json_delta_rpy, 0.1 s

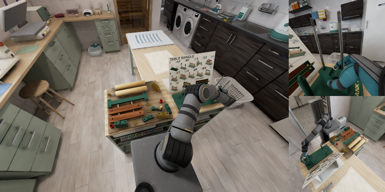R 398 -550 73, 77 0 -64, 0 -100 0, 35, tips 12 15 105, 17 63 106, 3 63 106. Base. Head -13 52. Camera 13 140 685, 60 -14 -79, -23 -97 0

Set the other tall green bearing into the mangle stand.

{"arm": {"grip": 0.51}}
